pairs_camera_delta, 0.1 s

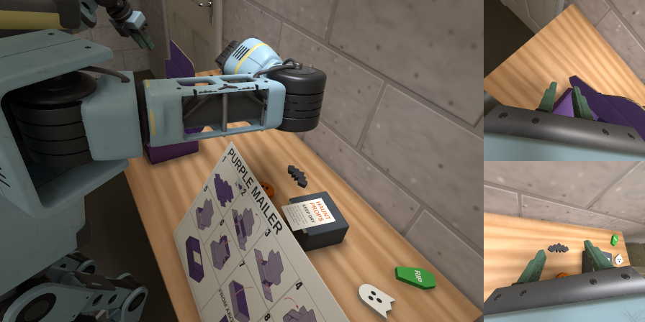R 119 -126 860, 66 59 46, 52 8 -85, 74. L -319 -389 1035, 29 42 86, 85 29 -43, 30. Base. Camera 677, 6 -74 -67

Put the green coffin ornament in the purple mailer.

R: position x=+17 y=+19 z=-8 rotation rx=+0.8 ry=+1.5 rz=+0.7 | L: position x=-15 y=-3 z=+2 rotation rx=-0.6 ry=-1.0 rz=-1.2 | base forward=+0 left=+0 turn_left=+0.0
